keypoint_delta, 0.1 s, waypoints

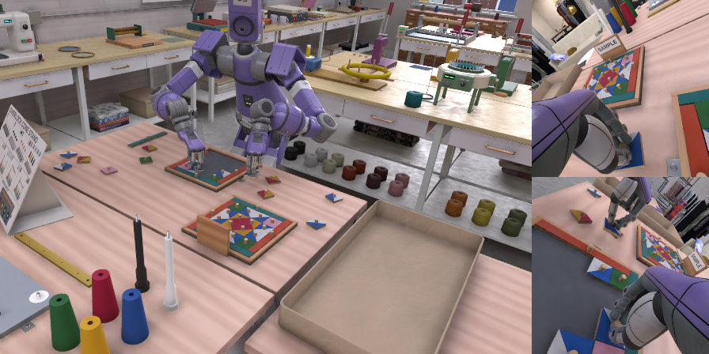R -216 741 1486, -3 100 -2, 69 1 -72, 10, tips 15 33 125, 24 57 125, 7 59 125, -10 41 65. L -2 710 1414, 0 100 0, 7 0 100, 6, tips 15 -35 124, 24 -55 126, 6 -56 125, -10 -40 65. Base. Camera 777, 3 46 89, 100 -7 0

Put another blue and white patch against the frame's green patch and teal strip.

R500492500495500505505500495t500496500i500506500m500505500r500500501 L492499502501500495499500505t500499500i500501500m500501500r500500500 B500500500
